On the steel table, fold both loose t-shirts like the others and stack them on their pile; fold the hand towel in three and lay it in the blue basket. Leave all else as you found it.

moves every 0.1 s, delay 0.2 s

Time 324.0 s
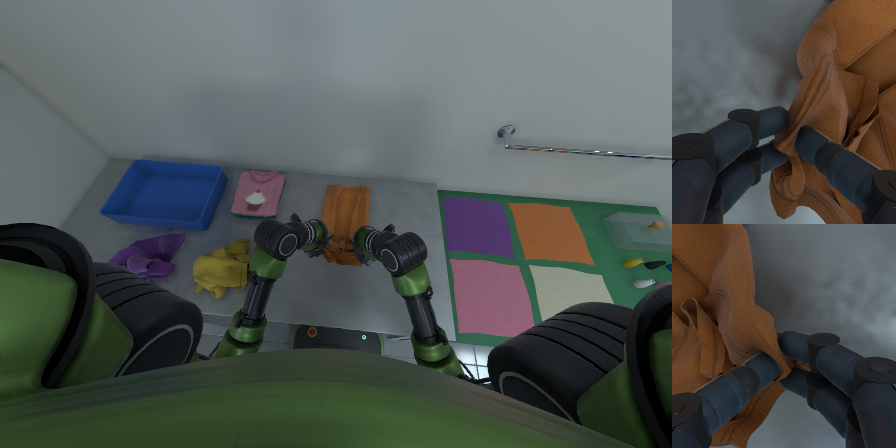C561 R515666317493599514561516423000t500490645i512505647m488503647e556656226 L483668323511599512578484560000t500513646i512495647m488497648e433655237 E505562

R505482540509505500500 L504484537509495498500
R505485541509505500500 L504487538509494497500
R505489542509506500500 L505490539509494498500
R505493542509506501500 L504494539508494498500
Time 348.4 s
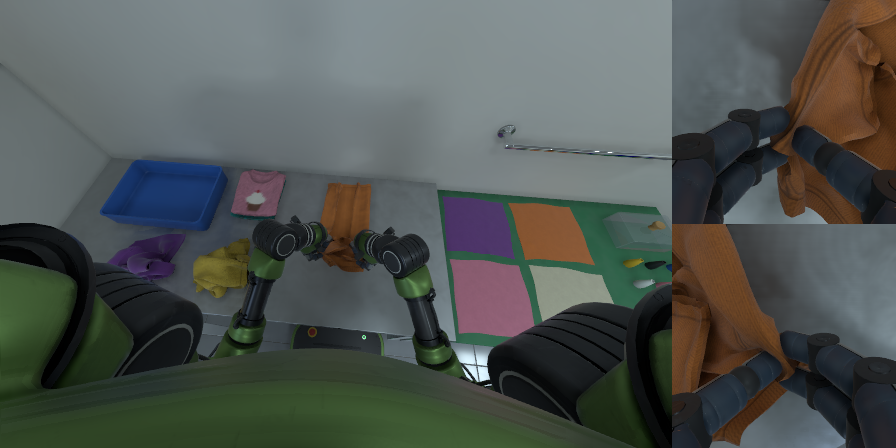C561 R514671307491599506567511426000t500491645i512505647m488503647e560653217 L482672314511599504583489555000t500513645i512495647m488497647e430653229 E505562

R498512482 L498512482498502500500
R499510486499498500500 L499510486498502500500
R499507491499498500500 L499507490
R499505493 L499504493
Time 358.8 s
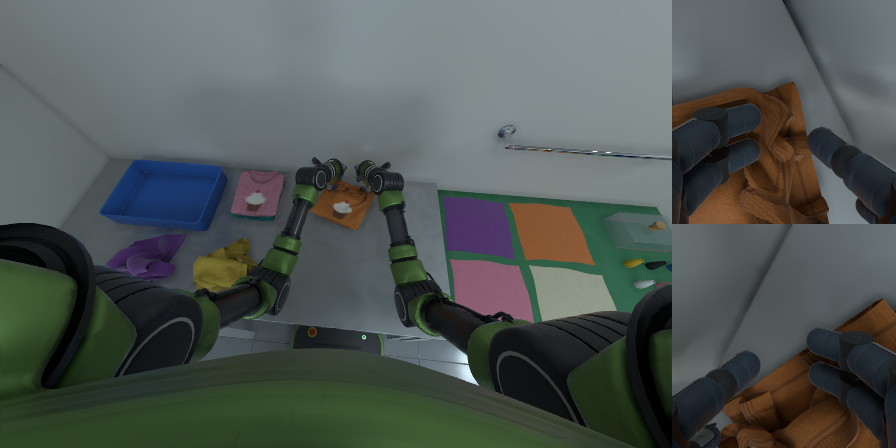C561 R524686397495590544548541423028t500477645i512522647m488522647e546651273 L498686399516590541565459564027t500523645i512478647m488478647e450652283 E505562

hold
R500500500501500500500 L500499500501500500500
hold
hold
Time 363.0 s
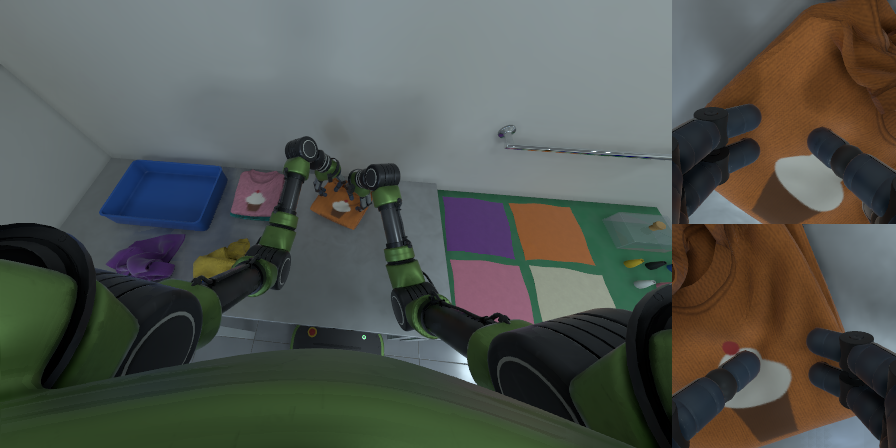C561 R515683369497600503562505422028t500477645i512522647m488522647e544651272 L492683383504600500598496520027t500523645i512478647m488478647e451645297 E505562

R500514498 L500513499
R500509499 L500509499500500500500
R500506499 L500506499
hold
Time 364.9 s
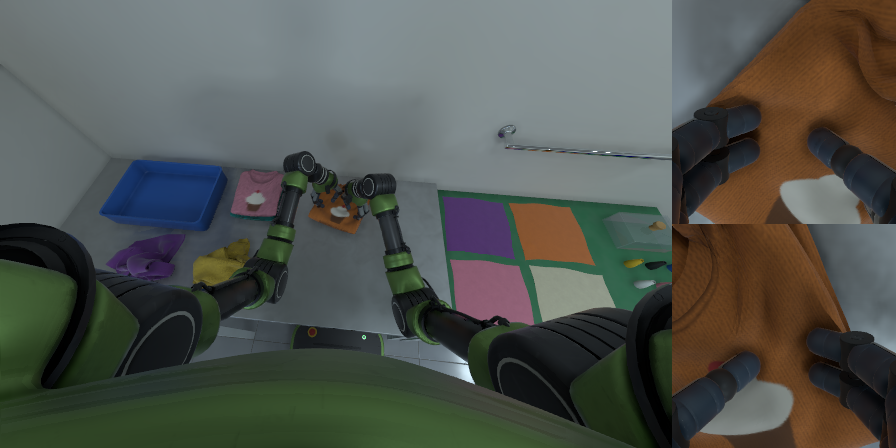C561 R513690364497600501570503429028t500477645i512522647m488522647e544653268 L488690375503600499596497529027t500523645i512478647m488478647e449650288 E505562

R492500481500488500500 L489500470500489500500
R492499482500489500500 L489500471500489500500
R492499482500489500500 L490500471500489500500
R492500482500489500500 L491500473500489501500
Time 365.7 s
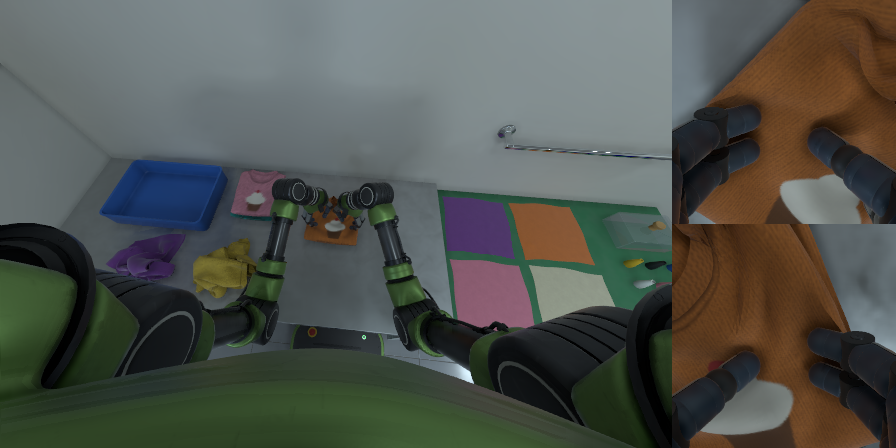C561 R507690352497600501587503451028t500477645i512522647m488522647e545655261 L480690356503600500584497554027t500523645i512478647m488478647e443656264 E505562

R499499497500498500500 L499500495
hold
R500500499
hold
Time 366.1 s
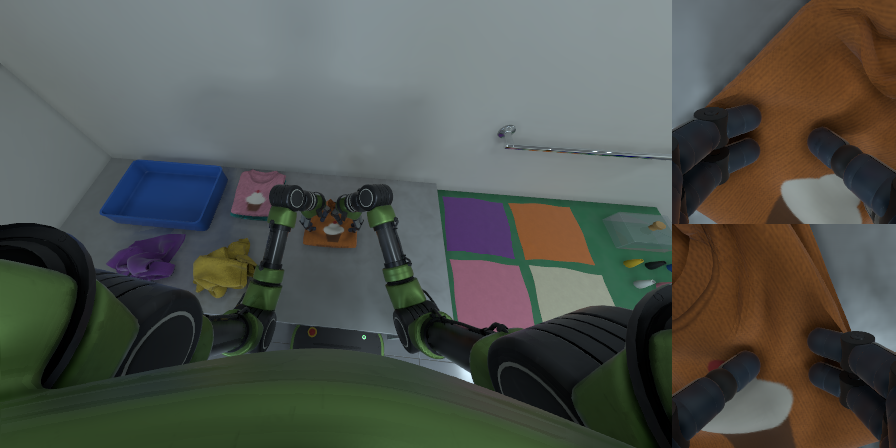C561 R506690350497600500589503455028t500477645i512522647m488522647e545655261 L479690353504600500582497557027t500523645i512478647m488478647e443657261 E505562

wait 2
R500498499t500496500i500504500m500504500 L500498499t500505501i500495500m500495500
R501495499 L499496499i500494500
R501491499 L499492499t500504500i500494500
R502488499t500498500m500502500 L498488499i500498500
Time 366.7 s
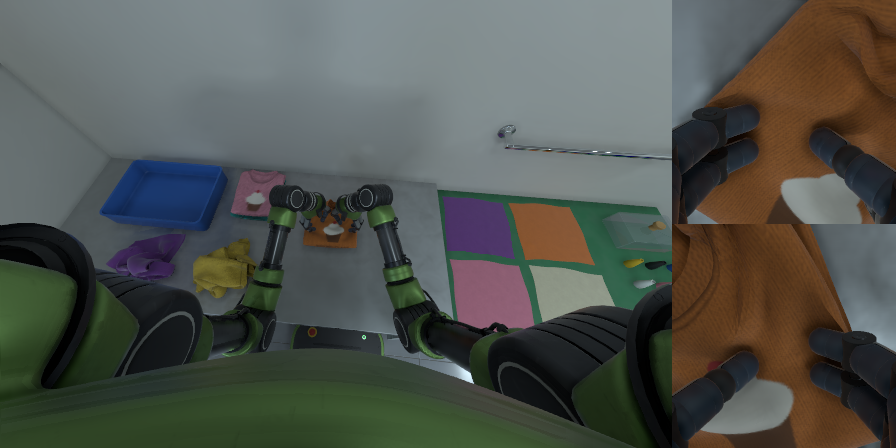C561 R506690350496600500589503455032t500475645i512524647m488524647e545655261 L479690353503600500582497557032t500525646i512476647m488477647e443657261 E505562

R503485499 L498484499
R504483499 L498483500i500501500
R505483500500497501500 L497484501500505499500
R506485502501495502500 L497485502501511498500
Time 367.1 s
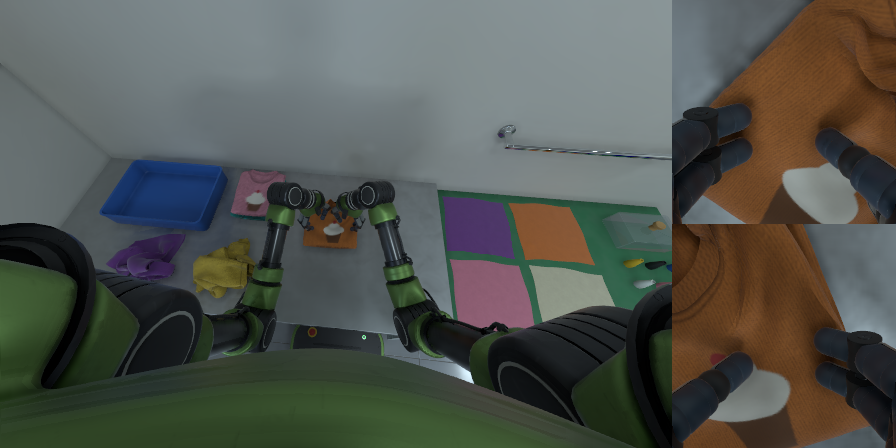C561 R507685350496600500589503455037t500472645i512526647m488526647e545655262 L478685353504600500582497557037t500528645i512473647m488474647e443657262 E505562

R507487506501493503500 L496487506501516496500
R507489510501492504500 L496488511501519496500
R508490515501491505500 L496490516501520495500
R508491519501491505500 L496491521502521495500
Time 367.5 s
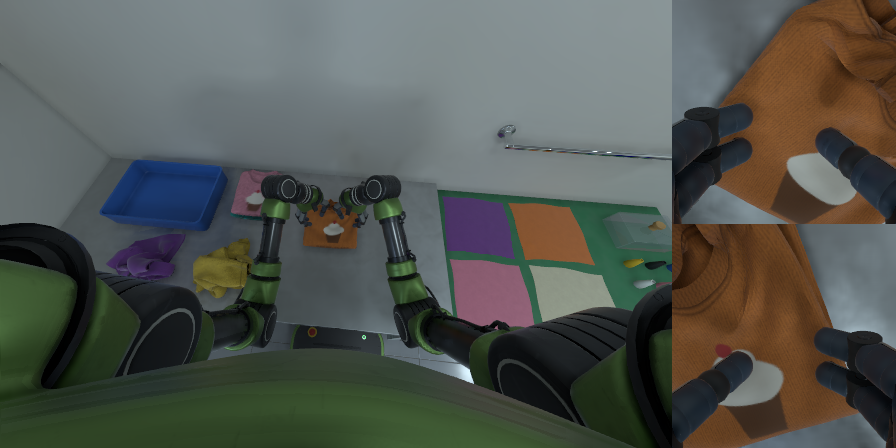C561 R509681352493600501592507461037t500472645i512526647m488526647e545654265 L477681355507600500590494543037t500528645i512473647m488474647e443656267 E505562

R509492523501491505500 L496493524502521495500
R508494524501491504500 L496494525502520496500
R508496523501493503500 L496495523501517497500
R506497519501494503500 L497497520501513497500
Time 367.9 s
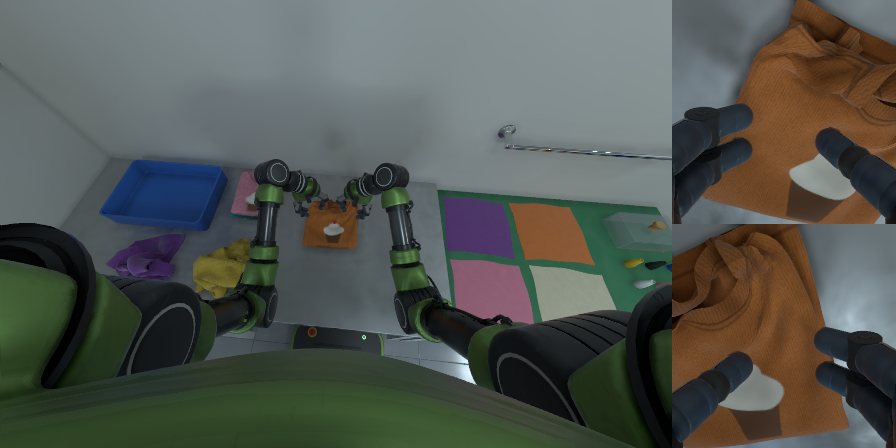C561 R511678358488599501595512470037t500472645i512526647m488526647e546652270 L476679361512599500597488523037t500528645i512473647m488474647e443654275 E505562

R505498514501496502500 L498498515501509498500
R503498509 L498499510501506498500
R502499505
R501499502500499500500 L499499501500502500500
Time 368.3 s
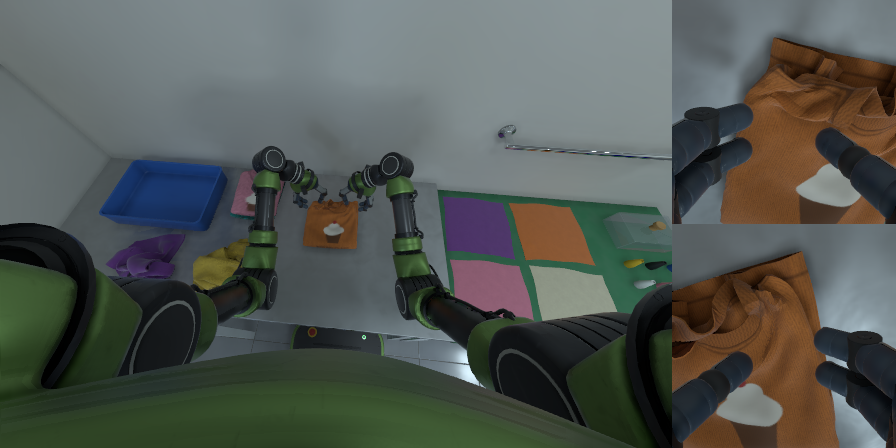C561 R513678365485599501596515477037t500472645i512526647m488526647e547650277 L475678368515599499599485508037t500528645i512473647m488474647e443652284 E505562

hold
hold
hold
R500501497t500497500i500503500m500503500 L500501497t500505500i500495500m500494500
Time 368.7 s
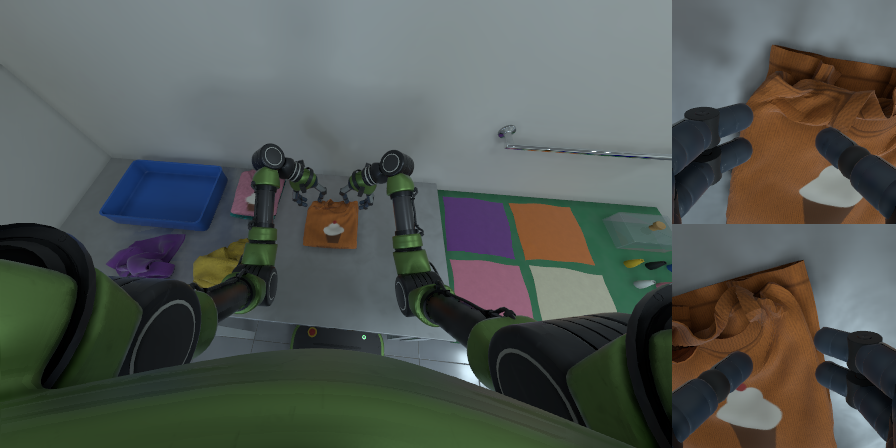C561 R514678366485599501596515478037t500472645i512526647m488526647e547649278 L475678369516599498599485505037t500528645i512473647m488474647e443651286 E505562

R500503495 L500503493
R499507492501498500500 L499507488
R499510489501497500500 L499510483500501500500i500498500
R499514488501496500500 L499514481501502500500
R499516488501496500500 L499516482
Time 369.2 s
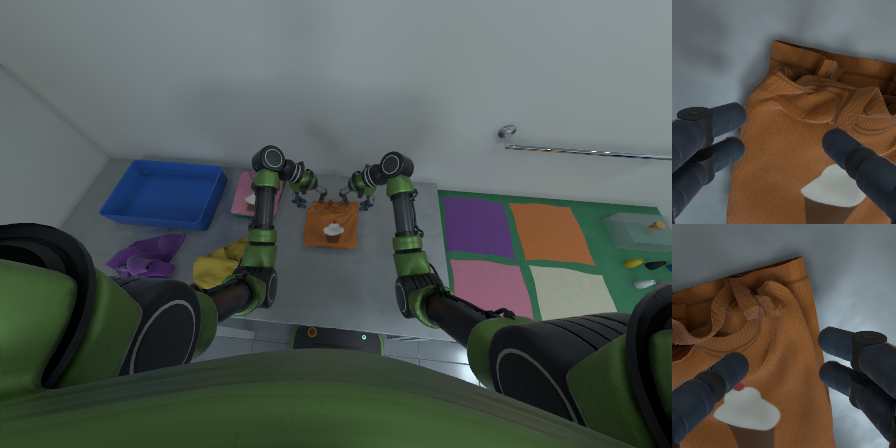C561 R514679364485599501597515479042t500469645i512529647m488529647e547650276 L475679367515599498599485505047t500532645i512469647m488468647e443652283 E505562

R498518491 L499517487500502500500
R498517495500497500500 L499517492500502500500
R498517498 L500517498
R499516500 L501517501
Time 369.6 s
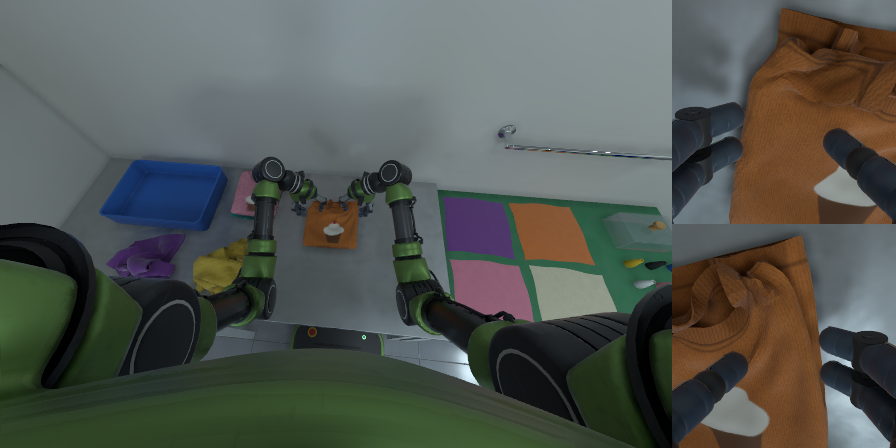C561 R513685361485599502597515483043t500469645i512529647m488529647e547651273 L474685362515599499599485503047t500533645i512468647m488468647e442654278 E505562

R499515500 L502515504
R500512501 L503512505
R500509501 L503508505
R500505501 L502505505
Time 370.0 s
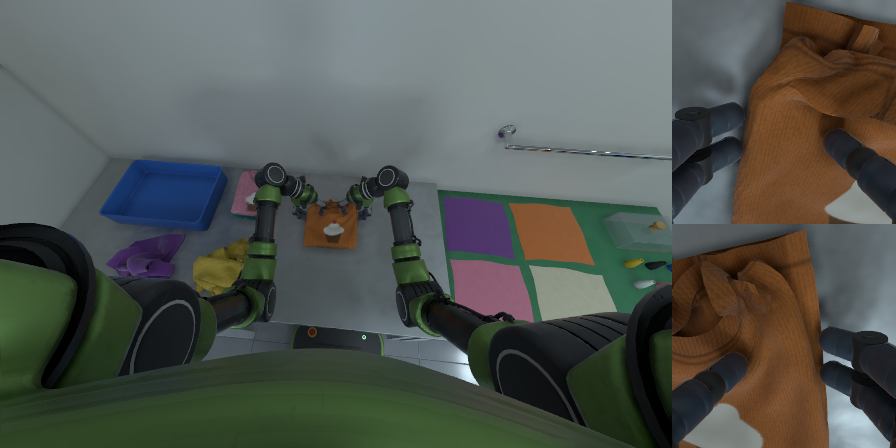C561 R513691361485599501598515484043t500469645i512529647m488529647e547651273 L475691362515599498599485502047t500533645i512468647m488468647e442654278 E505562

hold
R500501500
Lt500501500
Ri500501500 Li500499500
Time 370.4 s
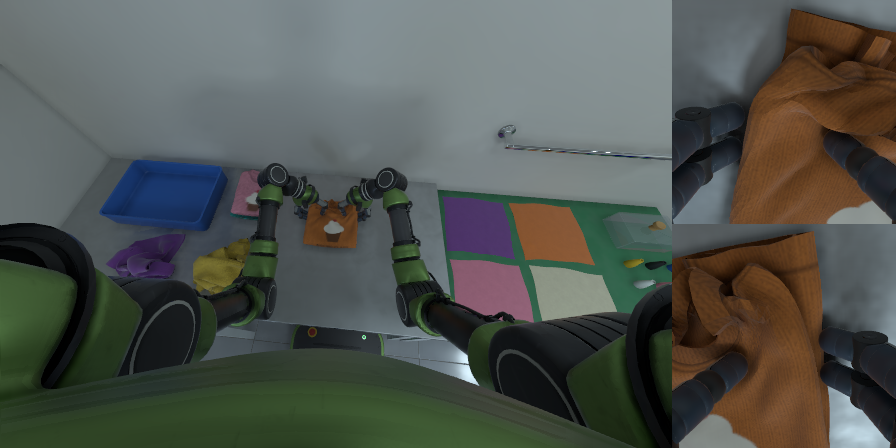C561 R512693362485599501598515485043t500469645i512529647m488529647e547651273 L475692364515599499599485502047t500533645i512469647m488468647e443653279 E505562

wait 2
R499500499t500505500i500495500m500495500 L501500499t500495500i500505500m500505500
R498501499 L502501499
R497501499t500505500m500495500 L503501499m500505500
R497501499t500505500i500495500m500495500 L504501499t500495500i500505500m500505500
R497501499t500505500m500495500 L504501499m500505500
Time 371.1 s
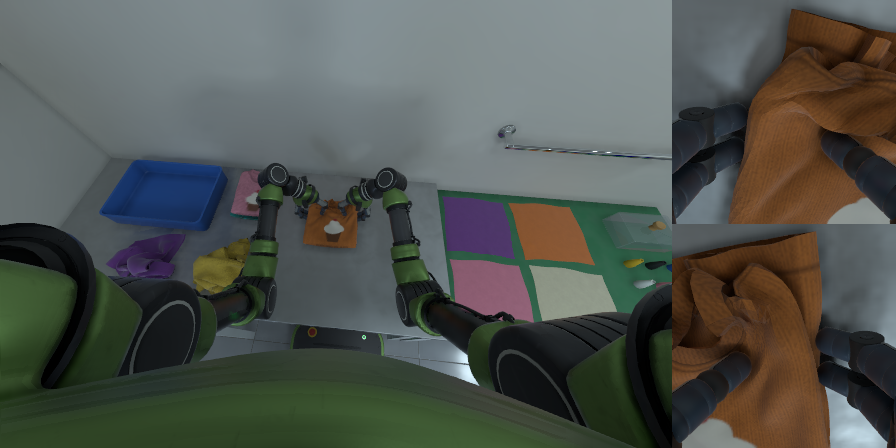C561 R512693362485599501598515485035t500473645i512525646m488525647e547651273 L476693364515599499599485502040t500530645i512472646m488472647e443653279 E505562

R497501500t500505500i500495500m500495500 L504501499t500495500i500505500m500505500
R497501500t500505500i500495500m500495500 L504500499t500495500i500504500m500505500
R497501499t500505500i500495500m500495500 L504501499t500495500i500504500m500505500
R497501499t500505500i500495500m500494500 L504501499t500495500i500504500m500505500
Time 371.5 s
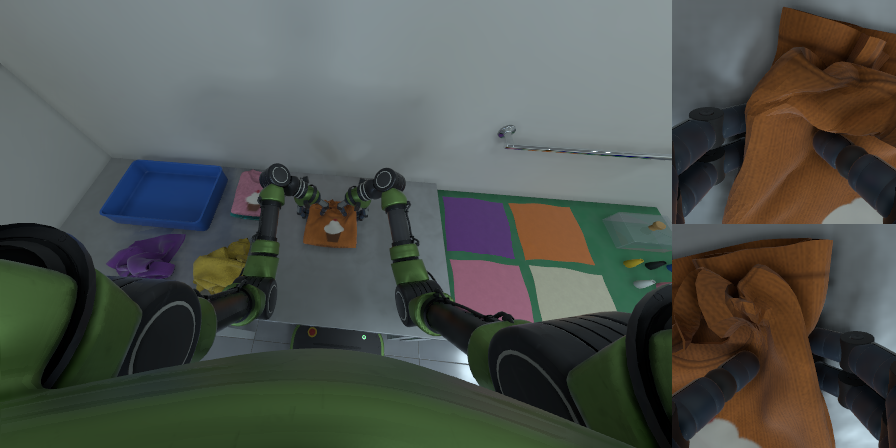C561 R511693362485599501598515485026t500478645i512521646m488520647e546651274 L477693364515599499599485502031t500525645i512477646m488477647e443653279 E505562

R497501499t500505500i500495500m500494500 L504501499t500495500i500504500m500505500
R497502499500500500500t500505500i500495500m500494500 L504501499t500495500i500504500m500505500
R497502499t500505500i500495500m500494500 L504501499t500495500i500504500m500505500
R497502499t500505500i500495500m500494500 L504502498t500495500i500504500m500506500
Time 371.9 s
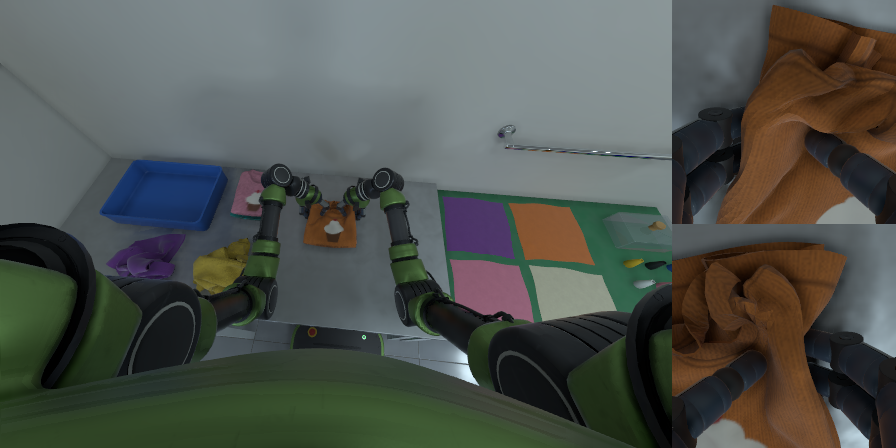C561 R510693362484599501598516485016t500482646i512515647m488514647e546651274 L478693364516599499599484502021t500520645i512482646m488482647e443653279 E505562

Rt500500499i500494500m500493500 L503502498t500495500i500505500m500506500
Rt500499500i500494500m500493499 Lt500495500i500505500m500506499
Ri500493500m500492499 L501502499t500501500i500505500m500507499
R499502499i500493499m500492499 Lt500501500i500505500m500507499
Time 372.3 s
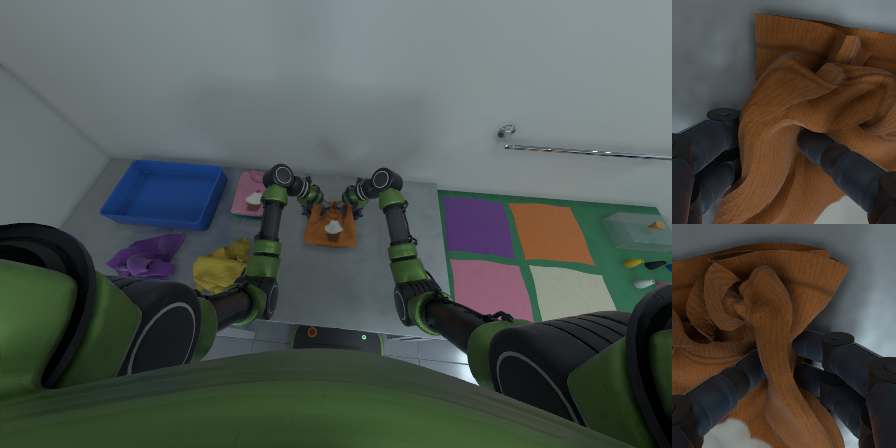C561 R509693363484599501598516485010t500484646i512512647m488510648e546651274 L479693364516599499599484502013t500516645i512485647m488486647e443653280 E505562

Ri500492499 Li500506500m500507499
Ri500494498m500496498 Li500506499m500507499
Rt500510497i500492497m500491496 Li500507499m500507499
Rt500518493i500487493m500486493 Li500506499m500507499
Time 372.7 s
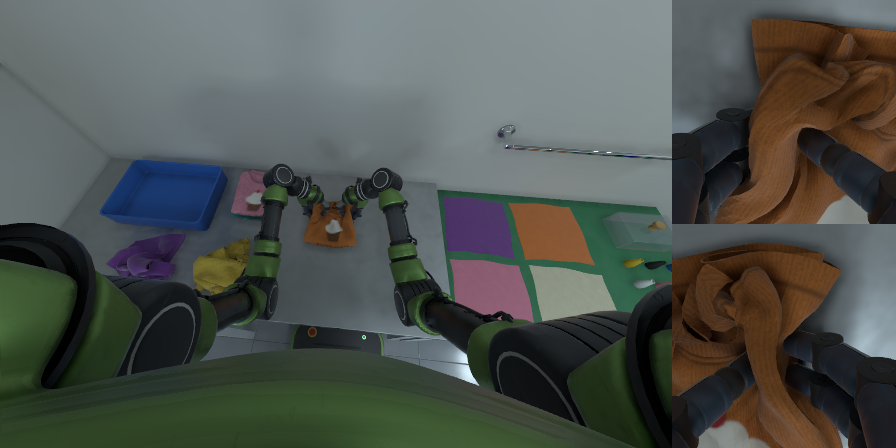C561 R509693363484599501598516485008t500480646i512506648m488505648e546651274 L480693364516599499599484502009t500517646i512490647m488491647e444653280 E505562

Rt500523490i500484491m500482491 Li500506500m500507499
Lt500499500i500506500m500504499
Lt500495498i500504498m500506497
Lt500486495i500509495m500512495
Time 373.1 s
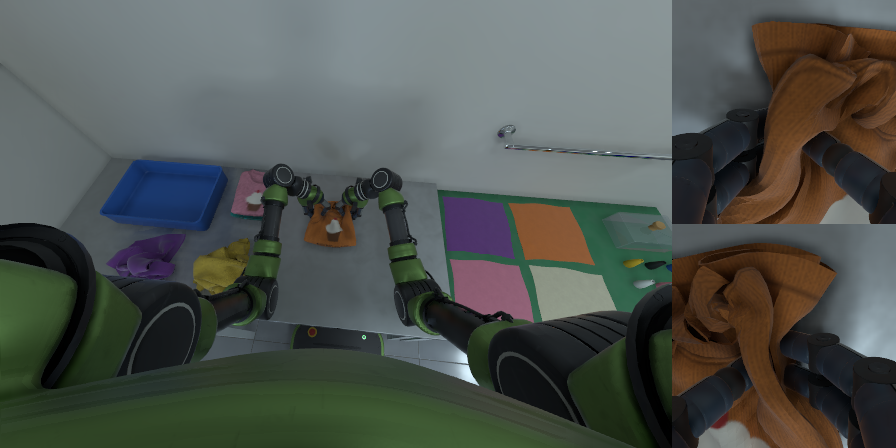C561 R509693363484599501598516485006t500482646i512505647m488504647e546651274 L480693364516599499599484502007t500518646i512494647m488494648e444653280 E505562

Lt500480492i500514492m500517492
Lt500479491i500515492m500517491
hold
Li500514493
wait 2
R501500499501500500500 L500500499
R501498498 L500498499501500500500
R500493497503501499500 L499493498503500500500
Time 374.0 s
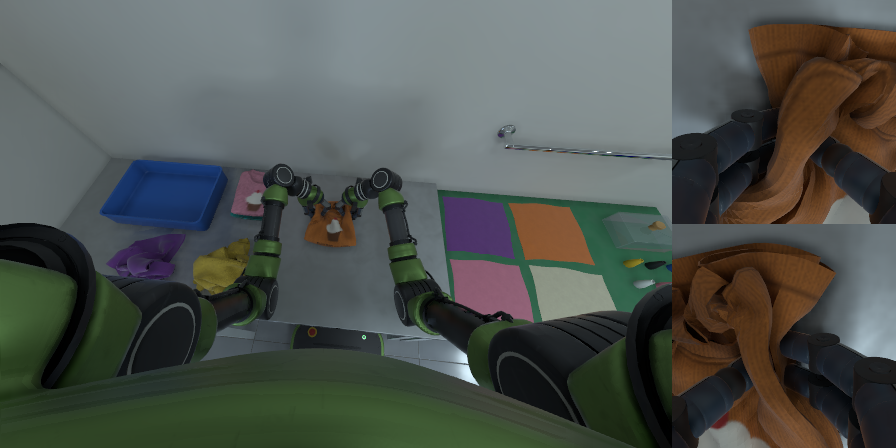C561 R509693363484599501598516485005t500482646i512505647m488504647e546651274 L480693364516599499599484502004t500517645i512497646m488496647e444653280 E505562

R500487496505501499500 L499487498506500500500
R499480495507501499500 L499480497508501500500
R500475494509501499500 L499475496509501500500
R499472494510501500500i500485493 L498473495510501499500
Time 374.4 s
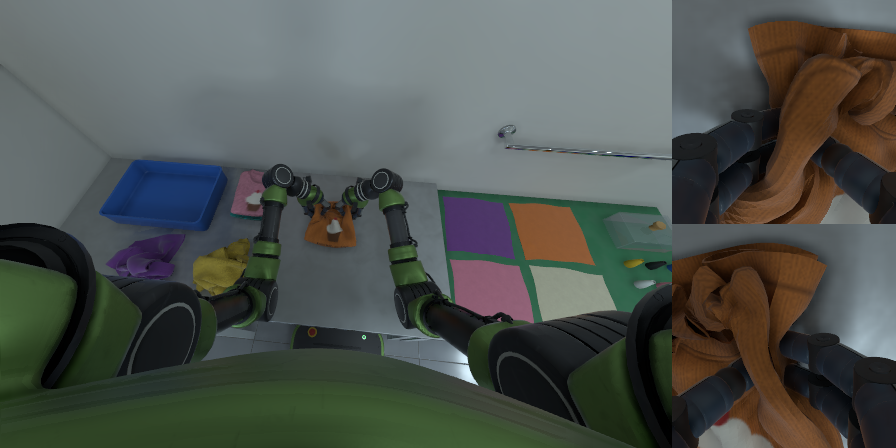C561 R509690361485599505598516485005t500482646i512504646m488504647e546652270 L479690363516599503599484501003t500517645i512497646m488496647e443654277 E505562

R499472493510501500500 L498472495511501499500
R498471493511501500500 L497471495511501499500
R498472492512500499500 L497471494512500499500
R497471492512500499500 L497471493512500499500
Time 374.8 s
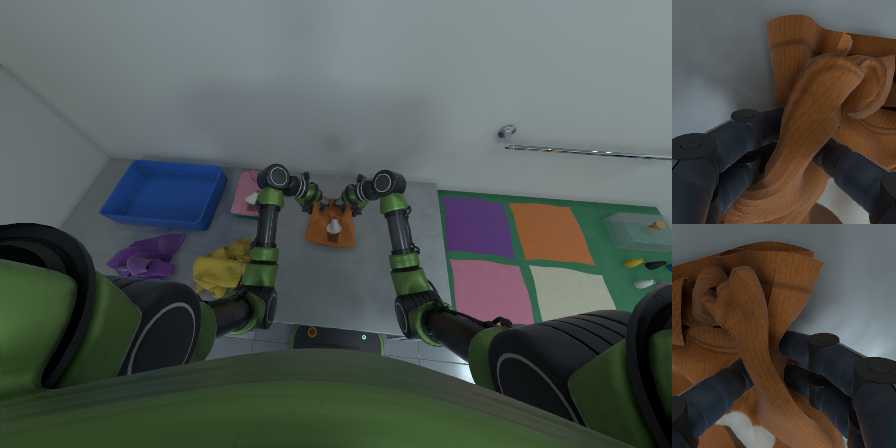C561 R508681360485598517597517485005t500482646i512505647m488504647e546654265 L479681363517597514599483498003t500517645i512497646m488496647e443655272 E505562

R497473491512500499500 L497473491512500499500
R497475492511500499500 L497475491511500500500
R497479493509500500500 L497479492509500500500
R497484495507500500500 L498484494507500500500
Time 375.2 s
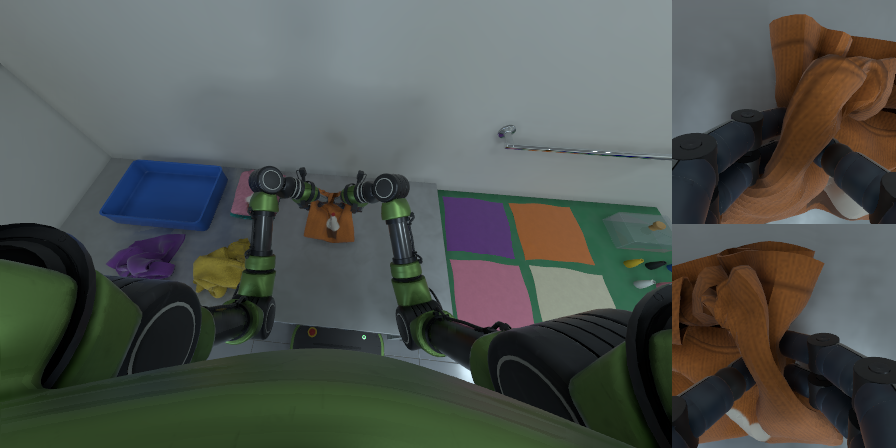C561 R507671358487594530598517488005t500482646i512504647m488504647e547655260 L478671361518594528598482495003t500517645i512497646m488496647e442656266 E505562

R498490497 L498490496
R499495498502500500500 L499494498
Lm500516492
hold
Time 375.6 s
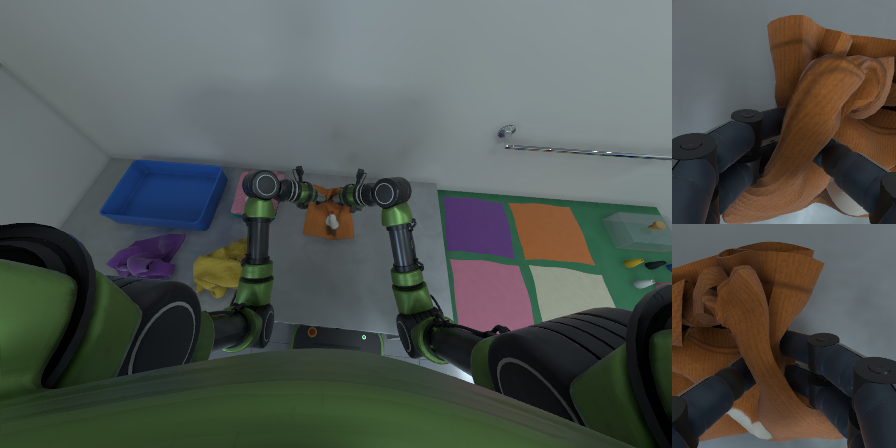C561 R506666357487592537598518489005t500482646i512504647m488504647e547655258 L477666359518592535598483494003t500517645i512497646m488496647e442656264 E505562

hold
hold
hold
R500499499
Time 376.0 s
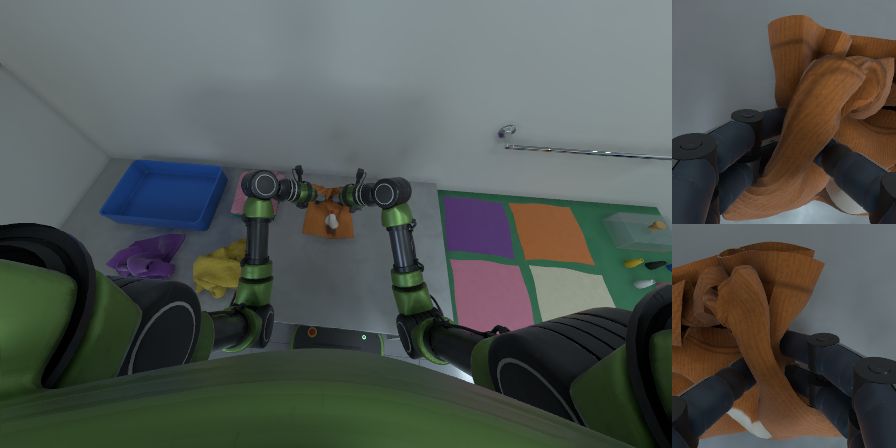C561 R506666357487592538598518489005t500482646i512504647m488504647e547656258 L477666359518592535598483494003t500517645i512497646m488496647e442656264 E505562

hold
hold
hold
hold
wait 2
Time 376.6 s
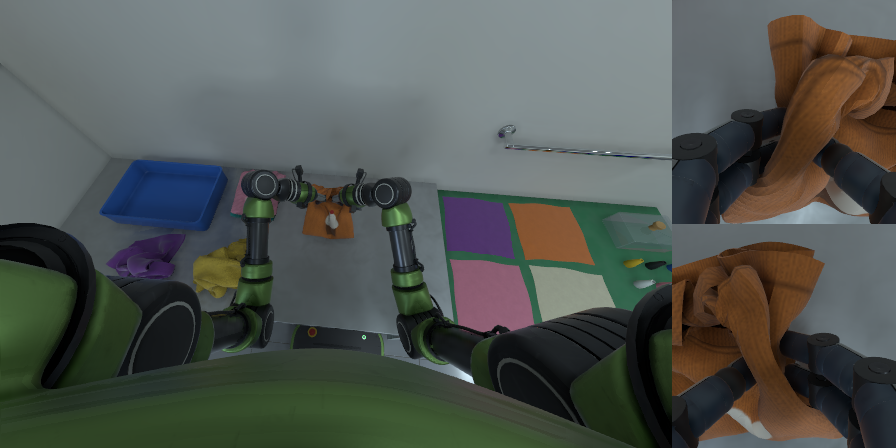C561 R506666357487592538598518489005t500482646i512504647m488504647e547655258 L477666359518592535598483494003t500517645i512497646m488496647e442656264 E505562

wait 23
R500498499501500500500 L500498499501500500500
R499495499 L499496499
R497491499502500500500 L496492499503500499500
R494487500503500500500 L494487500503500499500
R492483500505500500500 L491482500504499499500
R489479500506500499500 L488479501505499499500
